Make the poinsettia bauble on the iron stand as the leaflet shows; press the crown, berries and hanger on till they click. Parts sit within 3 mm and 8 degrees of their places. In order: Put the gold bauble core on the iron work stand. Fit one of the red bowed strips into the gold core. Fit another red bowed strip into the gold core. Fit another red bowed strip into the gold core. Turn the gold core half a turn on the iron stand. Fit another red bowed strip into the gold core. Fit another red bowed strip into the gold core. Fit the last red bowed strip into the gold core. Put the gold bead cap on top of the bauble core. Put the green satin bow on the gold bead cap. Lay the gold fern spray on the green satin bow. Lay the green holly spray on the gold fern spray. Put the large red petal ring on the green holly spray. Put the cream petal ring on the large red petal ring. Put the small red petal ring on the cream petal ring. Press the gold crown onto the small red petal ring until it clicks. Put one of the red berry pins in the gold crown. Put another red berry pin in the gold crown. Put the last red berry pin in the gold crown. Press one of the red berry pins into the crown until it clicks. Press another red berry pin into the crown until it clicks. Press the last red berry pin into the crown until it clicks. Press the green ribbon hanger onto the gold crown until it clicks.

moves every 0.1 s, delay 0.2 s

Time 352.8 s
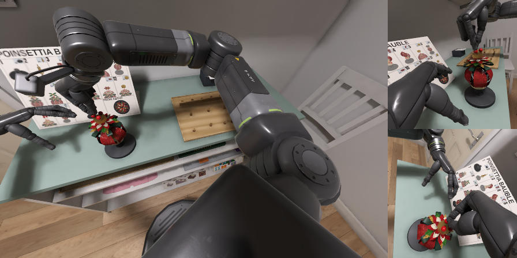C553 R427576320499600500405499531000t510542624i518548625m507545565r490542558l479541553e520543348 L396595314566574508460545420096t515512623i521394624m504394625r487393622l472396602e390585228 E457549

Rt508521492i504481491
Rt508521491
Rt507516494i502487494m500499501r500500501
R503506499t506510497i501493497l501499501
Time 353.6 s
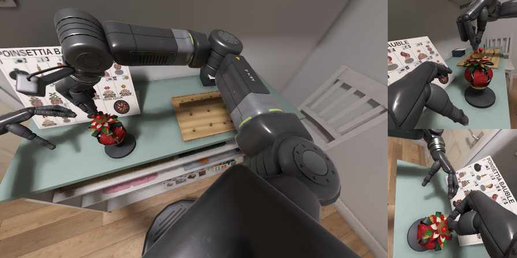C553 R427576320499600500405499531000t510541624i517548625m507544567r490541560l479540554e520542348 L396595315566574508460544420096t515512623i521394624m504394625r487393622l472396602e390585228 E457549

R512499496t505511497i501491497
R507505497t505512496i502489496m500500499
R503508499t505512496i502488495
R501508499t505505499i501496499
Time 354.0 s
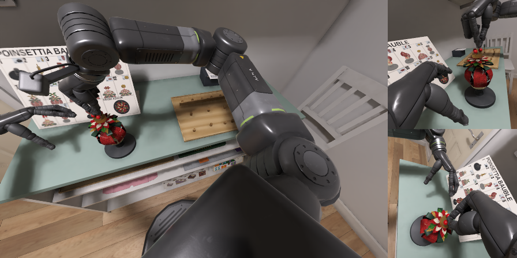C553 R432575318499600500405499531000t511542624i517550625m507544570r490541562l479540556e523541349 L396595314566574508460544420096t515512623i521394624m504394625r487393622l472396602e390585228 E457549

R501509500t505506499m500500502r500500501l500499501
R501510500t507517494i503486494m500500501
Rt505503500i500501500m500500501
Rt505502500i500503501m500500502r500500502l501500501
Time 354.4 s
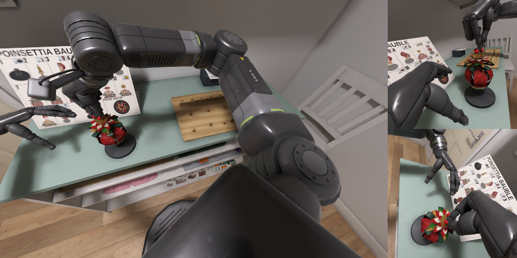C553 R432576318499600500405499531000t510541624i517548625m507544569r490541562l479540556e524543349 L396595314566574508460545420096t515512623i521394624m504394625r487393622l472396602e390585228 E457549

Rm500500503l501500502
Rt507523491i503481491m500500501r499500500l501500500
R502508499t507524490i503480490m500500497r500501498l500501498
R502505499t507525490i503480490r500500497l500500497
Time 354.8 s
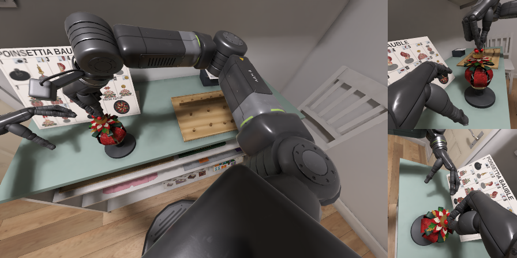C553 R432577318499600500405499531000t510541624i517549625m507543571r490540563l479539557e524543349 L396595315566574508460545420096t515512623i521394624m504394625r487393622l472396602e390585229 E457549

R502500499t508520493i503483492m500500497r500500497l500500498
R502492499t508515495i502488495m500500498r500501498l500501498
R501483499t508515494i502487493l500501499
R501480499t508498501i499507502m500500501r500500501l500500501
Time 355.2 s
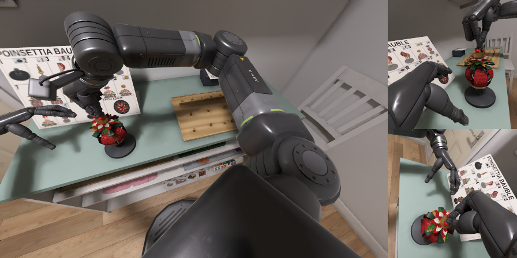C553 R432577318499600500405499531000t509545623i518544623m507544569r490541562l479540556e524543349 L396595315566574508460544420096t515512623i521394624m504394625r487393622l472396602e390585228 E457549

R501484498m500500503r500499503l501499503
R501491499t509518493i502486493r500499503
Rt509521492i503483492m499500500r499500500l501500500
Rt508514495i501489495m500500497r500500497l500500498
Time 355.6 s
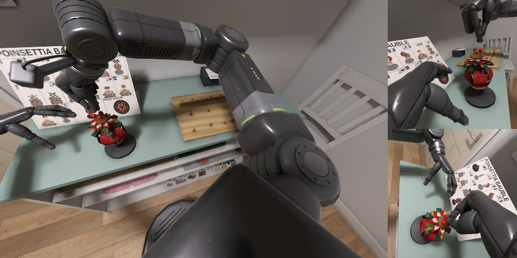C553 R432570318500600500405500531000t508544623i518546624m507544569r490541562l479540556e523540348 L396595314566574508460544420096t515512623i521394624m504394625r487393622l472396602e390585228 E457549

Rt507502500i500501500
Rt506494502i499508503m500500497r500501497l500500498
Rt505499501i499504502m500500499r500501499l500501499
Rt505499500r500501500
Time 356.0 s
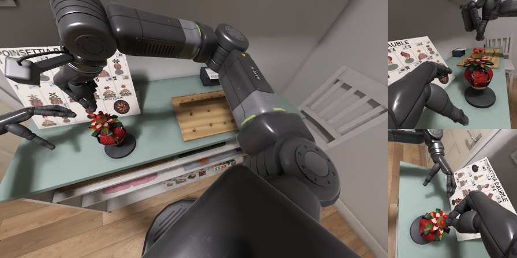C553 R432570318500600500405500531000t509549622i520543623m506544568r490540560l479540555e523539348 L396595314566574508460544420096t515512623i521394624m504394625r487393622l472396602e390585228 E457549

R504500501500502500500t505492502i501509503m500500502r500500502l500500501
R508500503500505500500t504479502i499522504m500500505r500499505l501498503e505496500
R515500507501509500500t503472502i499531504m500500506l501499503
R522500510501513500500t503477501i498523501m500500505r500499505l501499503
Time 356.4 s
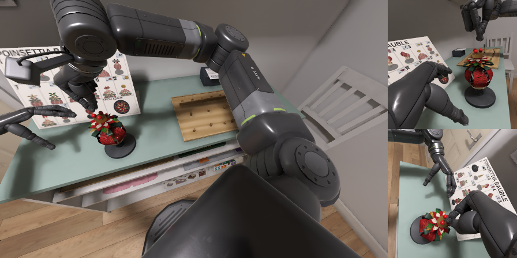C553 R433570318500600500405500532000t509547622i519546624m506544568r490541560l478540554e524539348 L396595314566574508460544420096t515512623i521394624m504394625r487393622l472396602e391585228 E457549

R530501514500517500500t501489500i497516499r500500502l500500502
R536502517500519500500t502496500
R541503520500519500500t501499500i499501498l500500501
R543504521500519500500t501500500
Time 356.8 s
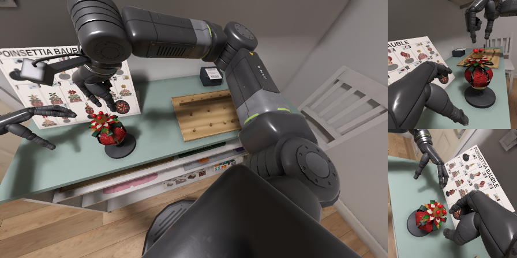C553 R441570322500600500412500548024t513519624i517574628m506544574r490540566l479539558e530538349 L396595314566574508460545420096t515512623i521394624m504394625r487393622l472396602e391585228 E457549

R545505522500520500500i500498499e540502500
R546505522500520500500t501501500i499499499e539502497
R547505523500520499500e542504496
R548506523500520499500
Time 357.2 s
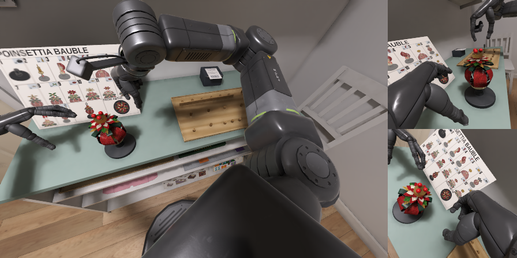C553 R458572331499600500429499570025t514519624i516575626m506544574r490540566l479539559e545539350 L396595314566574508460544420096t515512623i521394624m504394625r487393622l472396602e390585228 E457549

R548506524500520499500
R550507524500520499500
R550506524500520499500
R550507524500519500500
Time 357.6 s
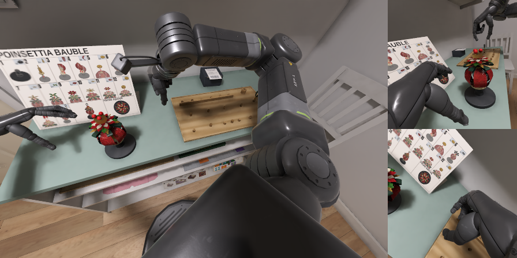C553 R478576341499600500452499588025t515519624i515574625m506544574r490540566l479539559e563542347 L396595315566574508459544420096t515512623i521394624m504394625r487393622l472396602e390585228 E457549

R550507524500519500500
R550507524500520499500
R549507524501520499500
R550507525501519499500
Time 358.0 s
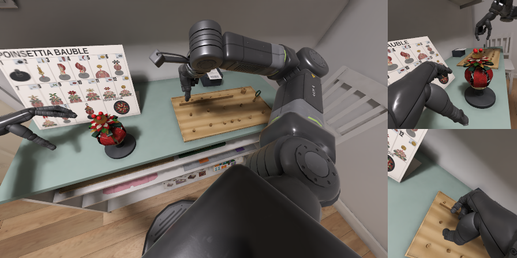C553 R499579352499600500478500598025t515519624i515574625m506544574r490540566l479539559e581547340 L396595315566574508460544420096t515512623i521394624m504394625r487393622l472396602e390585228 E457549

R550507524500519500500
R550507524500519500500
R549508524500519500500
R550508524501520499500e520507479
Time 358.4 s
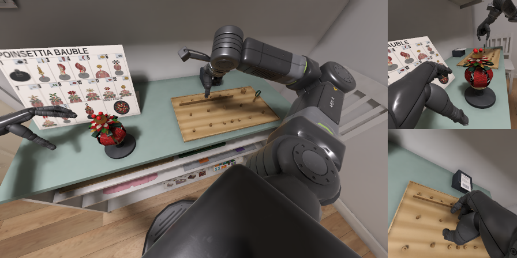C553 R519582362499600500506500600025t515519624i515574625m506544574r490540566l479539559e595550330 L396595315566574508460544420096t515512623i521394624m504394625r487393622l472396602e390585228 E457549

R550507524501520499500e516507482
R549507524500520500500e514506483
R549507524500520500500e511502485
R549508523501520499500e509502488
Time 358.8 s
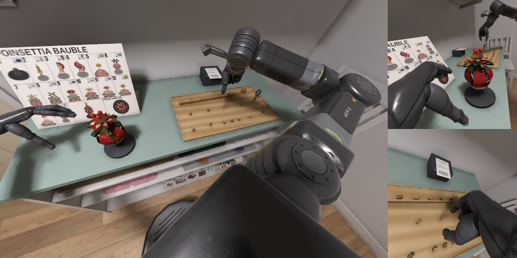C553 R540585372500600500534500594025t515519624i515574625m506544574r490540566l479539559e604552320 L396595314566574508460544420096t515512623i521394624m504394625r487393622l472396602e390584228 E457549

R548508523501520499500
R546507523501519500500
R546508522500520500500
R545508521501520500500
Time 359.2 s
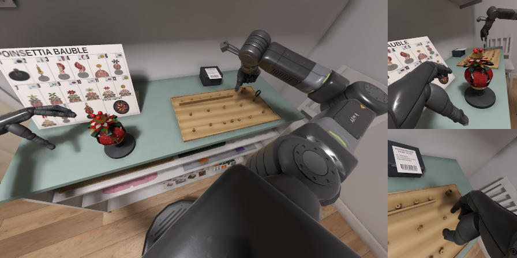C553 R558589382500600501556500583025t515519624i515574625m506544574r490540566l479539559e608553315 L396595314566574508460544420096t515512623i521394624m504394625r487393622l472396602e390584228 E457549

R543508520501520499500
R541508520500520499500
R538507519500519499500
R535507517501519500500
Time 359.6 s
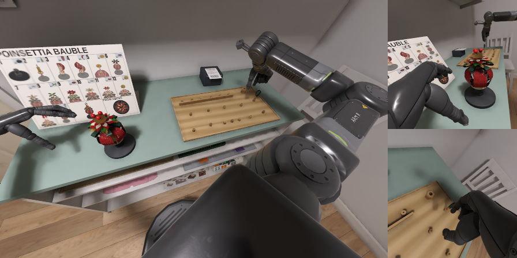C553 R579594392500600501580500561025t515519624i515574625m506544574r490540566l479539559e608553314 L396595314566574508460544420096t515512623i521394624m504394625r487393622l472396602e390584228 E457549

R528507514501518500500
R520507509501514499500
R511508505501508499500
R505509501
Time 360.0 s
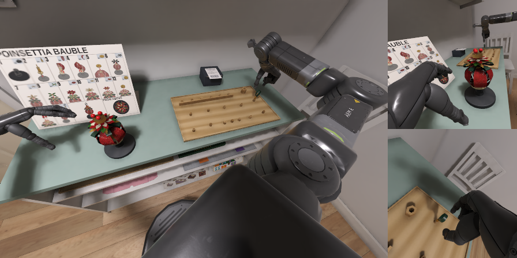C553 R594597400499600500593501537025t515519624i515574625m506544574r490540566l479539559e605552318 L396595314566574508459544420096t515512623i521394624m504394625r487393622l472396602e390584228 E457549

R501505499
R500501498500500500500
hold
hold
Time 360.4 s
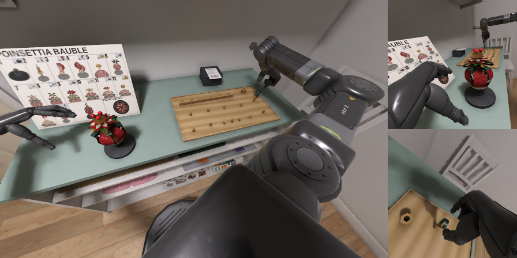C553 R597601401500600501595500530025t515519624i515574625m506544574r490540566l479539559e604552320 L396595314566574508460544420096t515512623i521394624m504394625r487393622l472396602e390584228 E457549

hold
hold
R499498498
R498497498
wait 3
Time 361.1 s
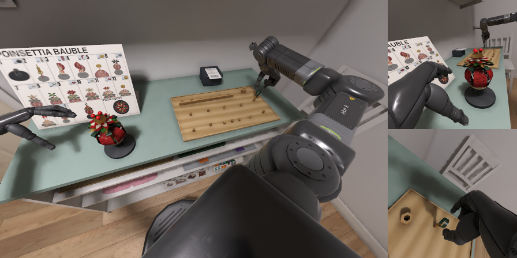C553 R597601401500600501595500530025t515519624i515574625m506544574r490540566l479539559e604552320 L396595314566574508460544420096t515512623i521394624m504394625r487393622l472396602e390584228 E457549

R500504498
R501510497
R501513497
R501512498
R500510498
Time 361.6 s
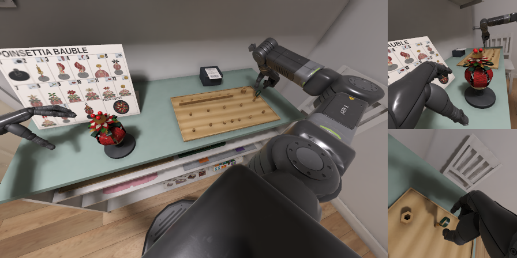C553 R597603401500600501595500530025t515519624i515574625m506544574r490540566l479539559e604552320 L396595314566574508460544420096t515512623i521394624m504394625r487393622l472396602e390584228 E457549

R500508498
R500505499
R500501499
hold
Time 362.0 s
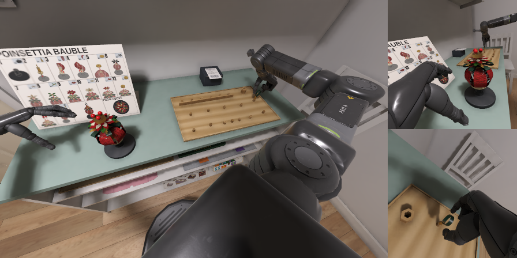C553 R597608401500600501595500530025t515519624i515574625m506544574r490540566l479539559e604552320 L396595314566574508459544420096t515512623i521394624m504394625r487393622l472396602e390584228 E457549

hold
R500497499
R500497499499500500500
hold
hold
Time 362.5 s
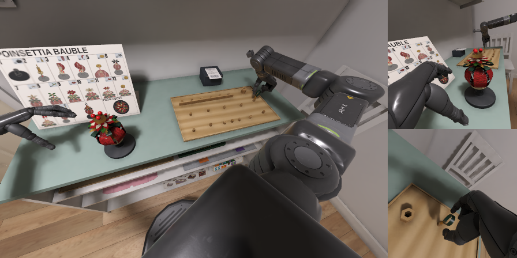C553 R597609401500600501595500530025t515519624i515574625m506544574r490540566l479539559e604552320 L396595314566574508460544420096t515512623i521394624m504394625r487393622l472396602e390584228 E457549

Rt501502500i500498500
Rt501504500i500495500
Rt500504500
Rt500504500i500495500
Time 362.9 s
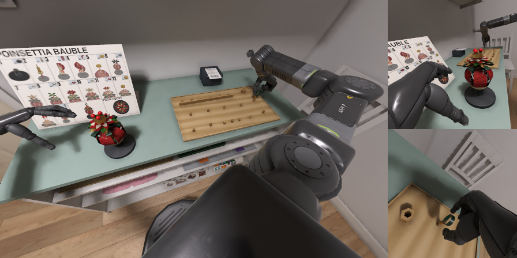C553 R597608401500600500595500530024t515520624i515574625m506544574r490540566l479539559e604552320 L396595314566574508460544420096t515512623i521394624m504394625r487393622l472396602e390584228 E457549

Rt500504500i500495500
Rt500504500i500495500
Rt500504500i500495500
Rt500504500i500495500
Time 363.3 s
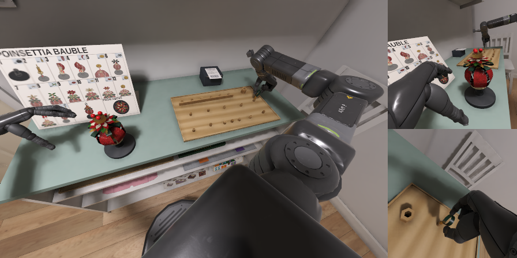C553 R597608401500600500595500530015t515525624i515567625m506544574r490540566l479539559e604552320 L396595314566574508460544420096t515512623i521394624m504394625r487393622l472396602e390584228 E457549

Rt500501500i500498500
Rt500505499i500495498m500500498r500500498l500501499
Rm500500497r500500497l501500497
R500497499t500507498i501493498m500500497l501500497
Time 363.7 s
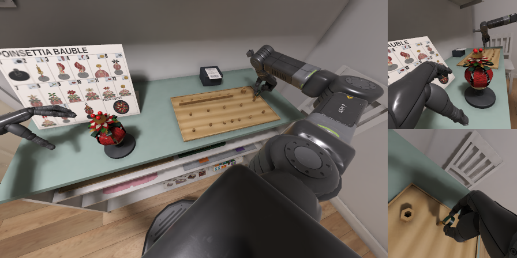C553 R597608401500600500595500530013t515527625i515565626m506544574r490540566l479539559e604552320 L396595314566574508460544420096t515512623i521394624m504394625r487393622l472396602e390584228 E457549

Rm500500497r500500497l500500497
R500495498m500500497r500500497
R500495498m500500497l500501498
R500495499
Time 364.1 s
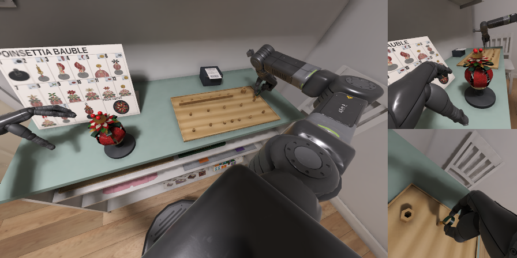C553 R597608401500600500595500530010t515528624i515563625m506544571r491540562l479539556e604552320 L396595314566574508460544420096t515512623i521394624m504394625r487393622l472396602e390584228 E457549

R500495499m500500497r499501499l500501499
R499493499
R500491498
R500490498
